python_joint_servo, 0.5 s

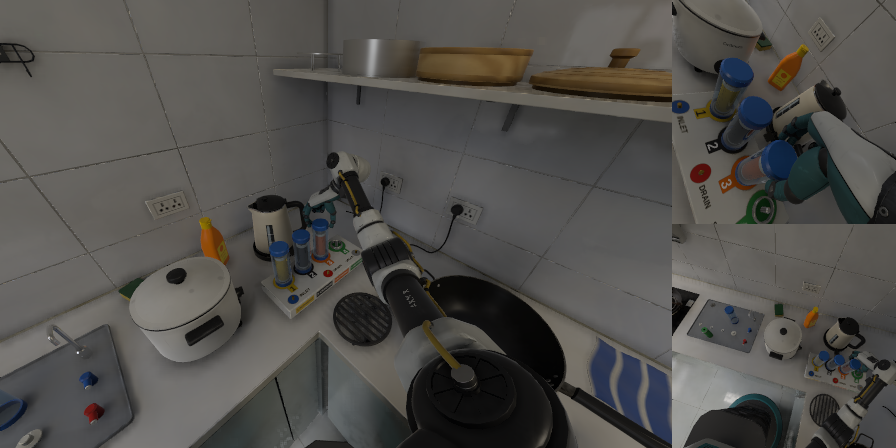R joints 55 41 60 57 -96 -49, 561 -499 1002, -1 0 -100, 80 60 -1, 58, tips 15 10 124, 24 83 126, 7 83 126, -10 40 66, -22 39 60. Torso joints 347. Base. Head -45 34. Camera 73 -69 1465, 56 -59 -58, -71 -71 2
arm.servo_j([0.961, 0.716, 1.050, 1.000, -1.673, -0.861])
arm.gripper.move(0.058)
arm.move_thumb(0.015, 0.010, 0.124)
arm.move_index(0.024, 0.083, 0.126)
arm.move_middle(0.007, 0.083, 0.126)
arm.move_ring(-0.010, 0.040, 0.066)
arm.move_little(-0.022, 0.039, 0.060)
torso.move(0.347)
base.move(0.000, 0.000, 0.000)
head.move(-0.787, 0.591)

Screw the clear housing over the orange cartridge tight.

arm.servo_j([1.130, 0.674, 0.792, 0.948, -1.757, -1.156])
arm.gripper.move(0.038)
arm.move_thumb(0.015, 0.015, 0.124)
arm.move_index(0.024, 0.080, 0.126)
arm.move_middle(0.006, 0.078, 0.125)
arm.move_little(-0.021, 0.039, 0.060)
head.move(-0.786, 0.592)
